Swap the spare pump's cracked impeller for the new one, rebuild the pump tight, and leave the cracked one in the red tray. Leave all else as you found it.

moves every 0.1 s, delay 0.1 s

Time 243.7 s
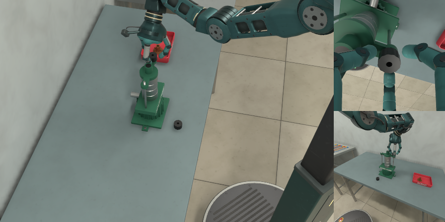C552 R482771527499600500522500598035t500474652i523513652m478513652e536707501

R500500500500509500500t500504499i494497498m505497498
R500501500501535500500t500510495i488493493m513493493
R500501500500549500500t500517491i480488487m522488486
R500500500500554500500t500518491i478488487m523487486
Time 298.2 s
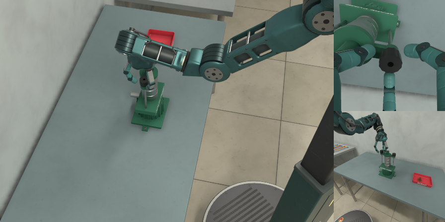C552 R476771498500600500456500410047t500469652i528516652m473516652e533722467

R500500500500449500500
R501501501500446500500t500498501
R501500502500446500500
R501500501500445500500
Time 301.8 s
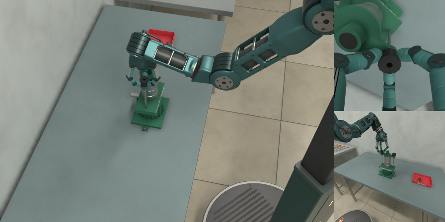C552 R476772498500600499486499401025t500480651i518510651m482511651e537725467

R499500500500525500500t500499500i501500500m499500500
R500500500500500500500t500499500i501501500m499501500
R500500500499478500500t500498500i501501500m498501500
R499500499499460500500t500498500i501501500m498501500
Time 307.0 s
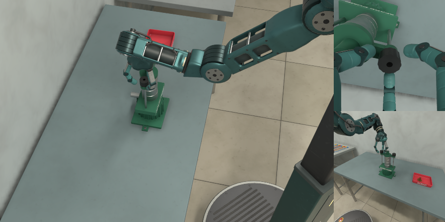C552 R476772498500600500465500406046t500470652i528516652m473516652e535723467

R501500501500446500500t500497501
R501500503500445500500
R501500502500445501500
R501500500500447501500t500502500i499499500m502499500
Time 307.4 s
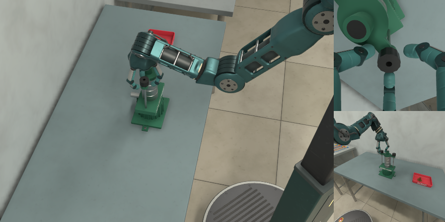C552 R476772498501600499542499409047t500468653i528516652m473516652e546731467

R500499500501456501500t500508500i494496500m507496500
R500499501501469500500t500512500i490494500m510494500
R500500501500492500500t500512500i490494500m510494500
R500500501499516500500t500504499i496498499m505497499
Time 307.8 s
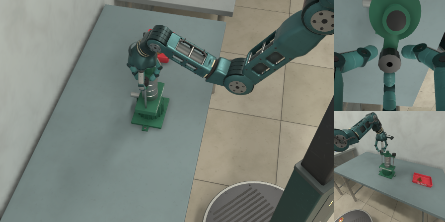C552 R476771498500600501584500446032t500476653i521512652m479512653e550733468

R500500500499536500500t500512494i485492492m517490491
R500501500500548500500t500521488i475486483m528484481
R500500500501553499500t500524487i472484481m531482478
R500499500500555499500t500527484i468482477m534480474
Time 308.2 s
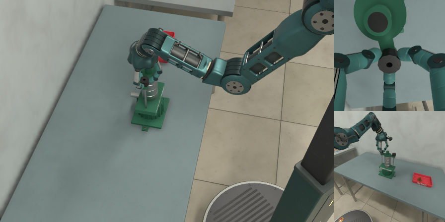C552 R476772498500600499542500409025t500479652i518510651m481511652e544730466

R500499500500555500500t500529482i466480473m537479470
R500499500501553500500t500524486i471483480m531482478
R500499500501544500500t500509496i488493494m513492494
R500499500500531500500t500499500i501500500m500500501
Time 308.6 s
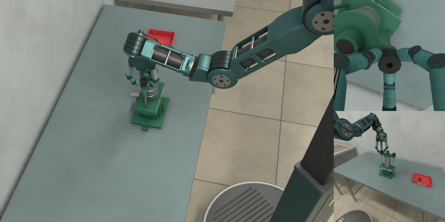C552 R476772498500600500465500406025t500480651i518510651m482511652e533722468

R499499500500508500500t500498500m499501500
R499499500500485500500t500498500i501501500m499501500
R500500500499464500500t500498500i501501500m498501499
R500500500499451500500t500495500i504502500m495503500
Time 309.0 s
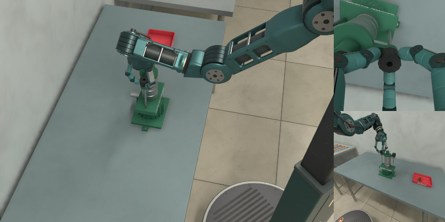C552 R476772498500600500458500409030t500477652i520512652m480511652e533721468

R501500500500446500500t500491500i508505500m493504500
R501500500501446500500
R501500501501446500500t500496501i504503501
R501500501500447501500t500501501i499500501m502499500
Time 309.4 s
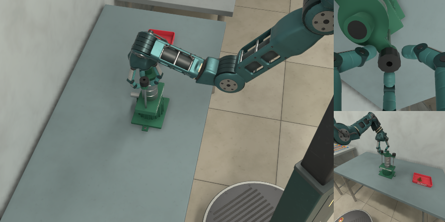C552 R476772498501600500542500409046t500468652i527516652m474515652e546731466

R500500501500456501500t500508501i493496501m508496501
R500500501500469500500t500512500i490494500m510494500
R500500500500492500500t500512500i490494500m509495500
R500500500500515500500t500508497i490494496m510494495
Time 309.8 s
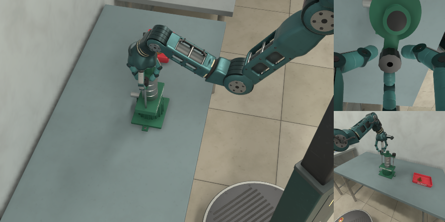C552 R476771498500600500584500446031t500477653i521512653m479512653e550733468

R501501500500535500500t500516491i480488487m522487486
R501501500500548500500t500518489i476486484m526485483
R500500500500554500500t500520489i476486484m527485482
R500499500500555500500t500525486i471483479m532481477
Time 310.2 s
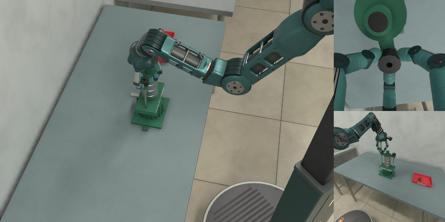C552 R476772498500600500552500414026t500479651i518510651m481511652e547732467

R500499500500555500500t500527483i467481474m535479472
R500499500500554500500t500524487i471483480m531482478
R500499500500544499500t500509496i488493494m513492494
R500498500500531499500t500499500i500500501m499500500
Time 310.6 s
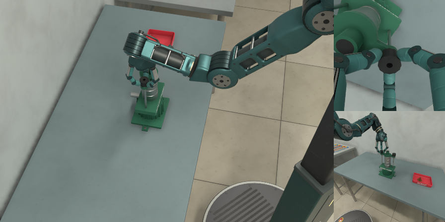C552 R476772498500600500464500407025t500480651i518510651m481511652e533722468

R500498500500508500500t500498500i501501500m499501500
R500499500500484500500t500498500i501501500m499501500
R500500499500464500500t500498500i501501499m499501500
R500500499500452500500t500495500i504502500m495503500
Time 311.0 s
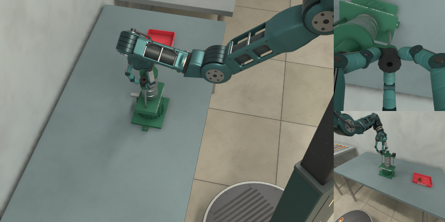C552 R476772498500600500465500406030t500477651i520512652m480512652e535723467

R500500500500446500500t500492500i507504500m493504500
R500500501500445501500t500492501
R501501501500446501500t500495501
R501500501500447500500t500501501i499499501m502499501
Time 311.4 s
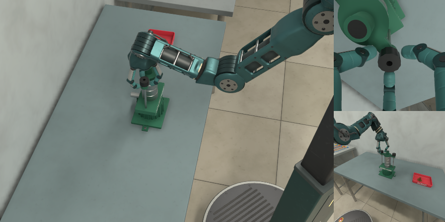C552 R476772498500600500543500410045t500469652i526515652m473515652e546731467

R501500501500456500500t500508500i493496500m508496500
R500500501500469501500t500512500i491495500m510494500
R500500500500492501500t500507500i495497500m505497500
R500500500500516500500t500508497i490494496m511494495
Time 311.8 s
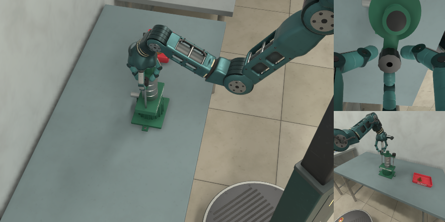C552 R476772498500600500583500445034t500475652i522513652m479512653e550733468

R500500500500536499500t500516491i478488487m523487486
R500500500500548499500t500522487i472484481m529483480
R500500500500553500500t500524487i470483479m531482478
R500499500501555500500t500526485i468481476m534480475
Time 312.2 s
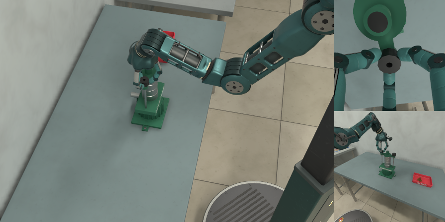C552 R476772498500600499542499409025t500479651i518510651m482511651e544730466

R500499500501555500500t500528483i465480472m536479471
R500499500500553500500t500523487i471483479m531482478
R500498501500544500500t500509496i488493494m513493494
R500498501500532500500t500499500i500500501m499500500
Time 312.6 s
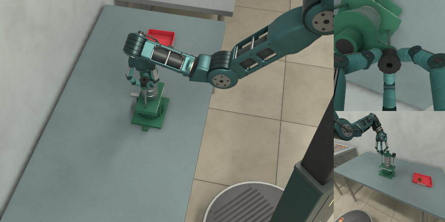C552 R476772498500600500473500404025t500479651i518510651m482511651e535724467

R500498500500508500500t500499500i501500500m499501500
R500499500500484500500t500498500i501501500m499501500
R500500499500464500500t500498500i501501499m499501500
R500500499500452500500t500495500i504502500m495503500
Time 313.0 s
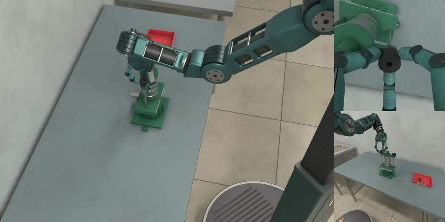C552 R476772498500600500465500406030t500477651i520512652m480512652e535723467

R500500500500446500500t500493500i507504500m493504500
R500500501500445500500t500493501i506504501
R501500501500445500500
R501500501500447501500t500500501i499500501m501499501
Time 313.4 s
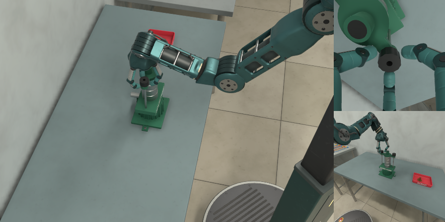C552 R476772498501600500543499410044t500469652i526515652m474515652e546731467

R501500501500456501500t500507501i493496501m507496501
R501500501500469501500t500511500i490494500m509495500
R500501500500492500500i493496500m507496500
R500500500500516500500t500509497i489494496m511494496
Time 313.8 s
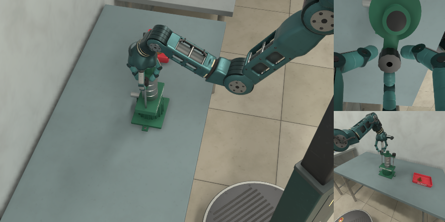C552 R476772498500600500584500445034t500475653i522513653m478513653e550733468

R500500500500536500500t500516492i479488487m522487487
R500501500500548499500t500523487i471483480m530483480
R500500500500554499500t500525486i469482478m532481477
R499499500500555500500t500527484i467481474m535480473
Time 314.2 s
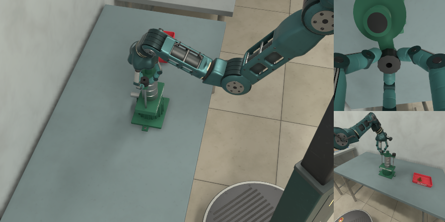C552 R476772498500600499542499409026t500479651i518510652m481511652e544730466

R499499500501555500500t500529482i464479470m538478469
R499499500501553500500t500523487i470483478m532482478
R499499500500544500500t500509496i487493494m513492494
R499499501500533500500t500499500i500500501m500500501
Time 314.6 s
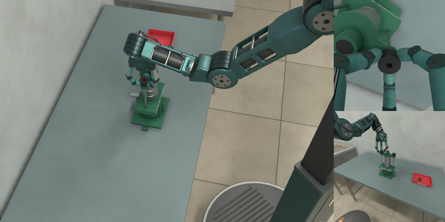C552 R476772498500600500465500406025t500480651i518510651m481511652e533722468

R499499501500519500500t500499500i501501500m499501500
Rt500499500i501501500m498501500
Rt500498499i501501499m498501499
Rt500495500i504502500m496502500
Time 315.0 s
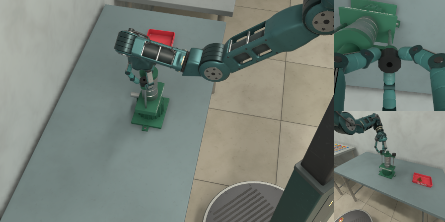C552 R476772498500600501444500417031t500477652i521512652m479512652e530719469

Rt500491500i508504499m494504500
R500500500t500493501i508504500
Ri505503500
R501500500500498500500t500498501i502501501
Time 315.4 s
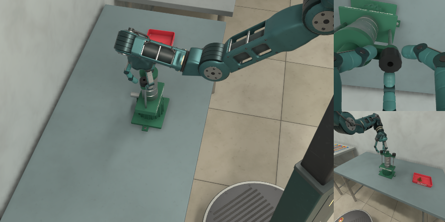C552 R476772498500600500444500417044t500470652i526515652m474515652e530719469

R500500499500489500500
R500500498500477500500
R500500498499462500500
R500500500500451500500
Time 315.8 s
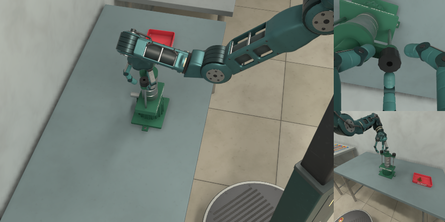C552 R476772497500600500466500406047t500469652i528516653m473516652e535724467

R500500502500446500500
R501500502500445500500
R501500502500445500500
R501500501500447500500t500503500i497498500m502499500
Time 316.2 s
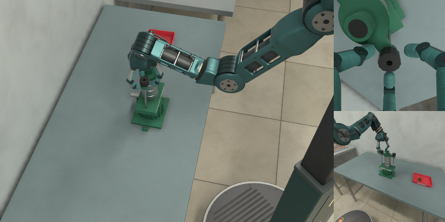C552 R476772498501600500535499406048t500468653i528516653m473516652e544730466

R501499501500457501500t500509500i492496500m507496500
R500499500500471501500t500512500i489494500m510494500
R500500500500495500500t500511500i490494500m510494500
R500501500500518500500t500508497i489494495m510494496
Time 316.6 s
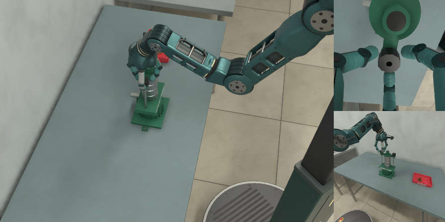C552 R476771498500600500584500446031t500477653i521512653m479512652e550733468

R500501500500537500500t500518490i478487486m522487486
R501501500500549500500t500528482i466481473m534480473
R500500500500554500500t500526485i469482477m532482477
R500499500500555499500t500529482i465480472m535480472
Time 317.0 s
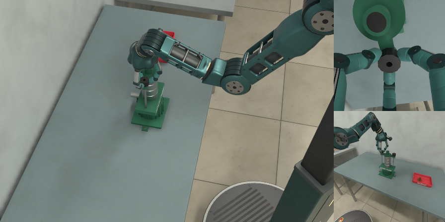C552 R476772498500600500549500413025t500479651i518510651m481511651e546731467

R500499500500555499500t500529482
R500499500500552500500t500523488i472484481m528484481
R500499500501543500500t500508497i490494495m511494495
R500499500500529500500t500499500i501500500m500500501
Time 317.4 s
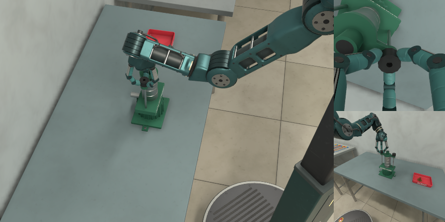C552 R476772498500600500464500407025t500480651i518510651m481511651e533721468

R500499500500505500500t500499500m499501500
R500499500500482500500t500498500i501501500m499501500
R500500499500463500500t500498499i501501499m498501499
R500500499500451500500t500494500i505503500m495503500
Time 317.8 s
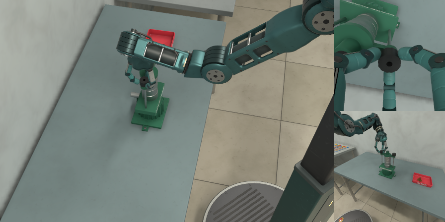C552 R476772498500600500466500406030t500477652i520512652m479512652e535724467

R500500500500446500500t500491500i507504500m493504500
R500500501500446500500t500491501
R501500501500446500500t500496501i504502501m497502501
R501500501500447501500t500502501i498499501m502499501
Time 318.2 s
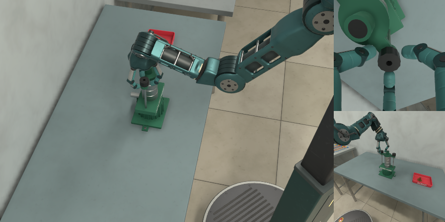C552 R476772498501600500544500410046t500468652i526515652m473515652e546731467

R501500502500456501500t500510500i493496501m507496501
R500500501500471500500t500512500i490494500m510494500
R500500500500495500500t500504499i496498499m505497499
R500500500500518500500t500514494i482490491m518490491
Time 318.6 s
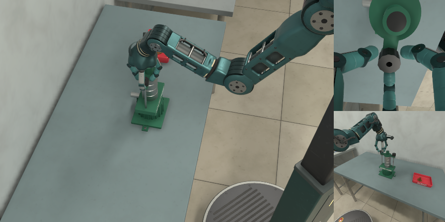C552 R476772498500600500584500445033t500475653i522513653m478513653e550733468

R500500500500537500500t500525487i470483480m531482479
R500500500500549500500t500532481i462478470m539478469
R500499500500554500500t500528484i467481475m535480474
R500499500500555500500t500530482i464479471m537479470
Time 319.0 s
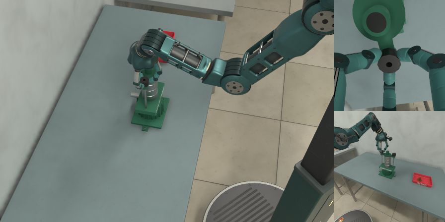C552 R476772498500600499540499409025t500479651i517510651m482511651e544730466

R499499500500555500500
R499499500500553499500t500523488i472484481m530483480
R500499501500543499500t500508497i489494495m511494495
R500499501500529500500t500499500i500500501m499500500
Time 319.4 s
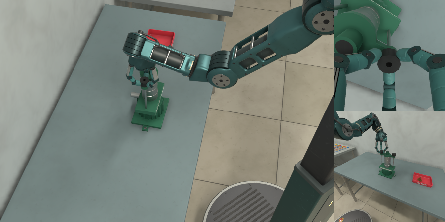C552 R476772498500600500463500407025t500479651i517510651m482511651e532721468

R500499500500505500500t500499500i501500500
R500499500500482500500t500498500i501501500m499501500
R500500499500463500500t500498500i501501499m499501500
R500500499500451500500t500494500i505503500m495503500
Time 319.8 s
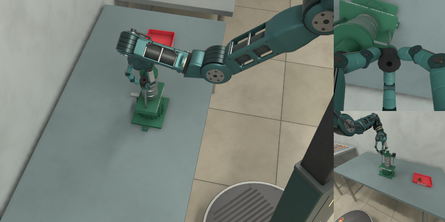C552 R476772498500600500466500406030t500477652i520512652m480512652e535724467

R500500500500446500500t500492500i508504500m493504500
R500500501500445501500
R501501501500445501500
R501500501500447500500t500502501i498499501m502499501
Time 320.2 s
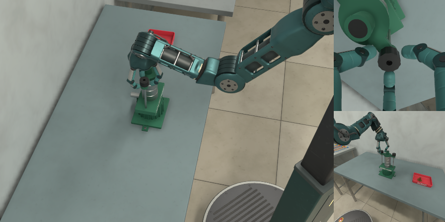C552 R476772498500600500544500410045t500469652i527515652m473515652e547732467

R501500502500457500500t500508501i492495501m508495501
R500500501500471501500t500511500i490494500m510494500
R500501500500495500500t500504500i498499499m502499499
R500500500500518500500t500510496i488493494m512493494
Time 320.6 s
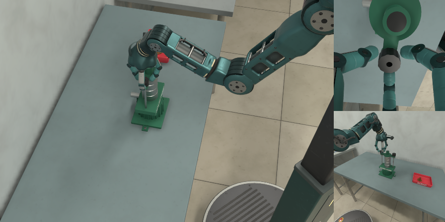C552 R476772498500600500584500445033t500475653i521512653m479512653e550733468

R500500500500537500500t500518492i477487487m524486486
R500500500500549500500t500523488i471483482m530483481
R500499500500554500500t500523487i472484481m530483480
R500499500500555500500t500525485i469482477m533481476
